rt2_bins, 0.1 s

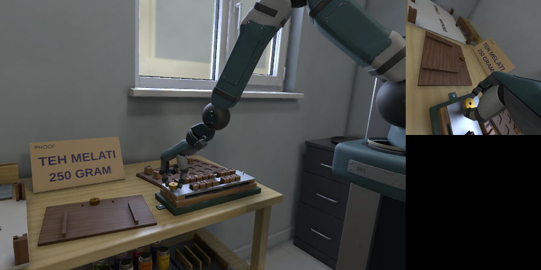R 369 -431 68, 0 0 -100, 56 -83 0, 11, tips 11 28 125, 18 64 125, 6 45 70. Base. Camera 724 213 365, -56 -80 -20, -82 56 5

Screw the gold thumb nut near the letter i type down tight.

0 128 128 128 128 128 128 227 127 122 129 127 134 129 128 128 128 128 128 128
